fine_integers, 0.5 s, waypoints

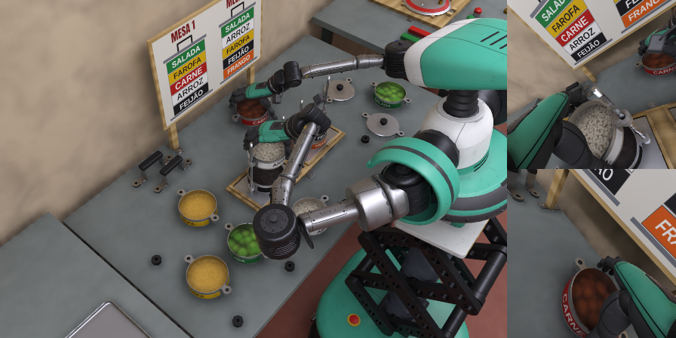R 679 -13 21, 8 5 -100, 92 38 9, 96, tips 15 -31 112, 21 124 112, 4 125 113, -13 125 110, -29 121 89. L 463 174 150, 11 3 -99, -96 -27 -11, 96, tips 15 10 123, 22 -110 121, 4 -110 125, -12 -106 122, -28 -102 103. Base. Camera -116 944 1201, 41 -50 -76, -77 -64 0
67944,-1323,2060,17175,25797,1356,9600,1488,-3089,11217,2099,12403,11205,431,12481,11326,-1286,12519,10988,-2921,12058,8866,46268,17428,15004,-24360,18381,-1039,9600,1510,1018,12268,2168,-11048,12073,444,-10963,12501,-1228,-10588,12174,-2756,-10227,10341,0,0,0

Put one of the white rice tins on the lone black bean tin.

67933,-1327,2071,17175,25796,1359,9600,1522,-3026,11267,2088,12466,11123,436,12528,11341,-1282,12516,10992,-2948,12012,8914,46243,17433,13935,-24356,18376,-1037,9048,1129,192,12353,2124,-10064,12371,492,-9883,12676,-1065,-9714,12327,-2752,-10246,10333,2,-1,-4
